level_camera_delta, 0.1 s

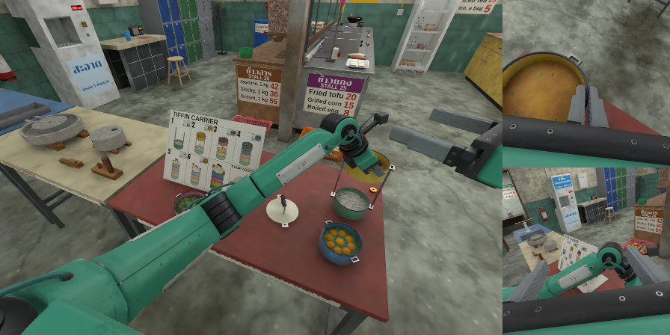R 265 161 302, -53 7 84, 85 2 53, 110. L 372 408 484, 74 68 1, 1 0 -100, 5. Base. Camera 644, 0 63 78, 100 0 0

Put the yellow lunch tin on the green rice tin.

R500500500500500500500 L499509501501500500495
